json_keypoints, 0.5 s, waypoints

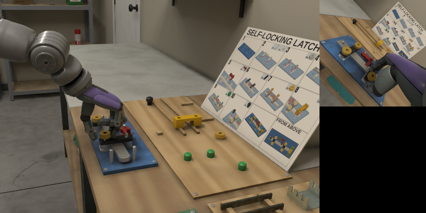R 355 499 47, 0 -2 -100, 27 96 -2, 30, tips 15 25 122, 24 70 123, 6 70 123, -8 31 78, -18 32 71. Base. Camera 920 86 376, -64 68 -35, 72 69 3
{"arm": {"points": [354.6, 501.3, 166.5, 347.9, 475.1, 46.9, 361.7, 523.6, 46.2], "thumb": [15.1, 24.8, 121.9], "index": [23.9, 70.2, 122.9], "middle": [6.5, 70.2, 122.9], "ring": [-8.3, 31.4, 78.2], "little": [-18.2, 32.3, 70.8]}, "base": [0.0, 0.0, 0.000]}

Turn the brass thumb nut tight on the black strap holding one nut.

{"arm": {"points": [355.5, 500.7, 167.2, 373.4, 482.8, 47.2, 337.0, 517.6, 47.2], "thumb": [15.1, 24.7, 122.1], "index": [23.8, 69.8, 122.9], "ring": [-8.3, 31.3, 78.0], "little": [-18.0, 32.0, 70.8]}, "base": [-0.1, 0.0, 0.000]}
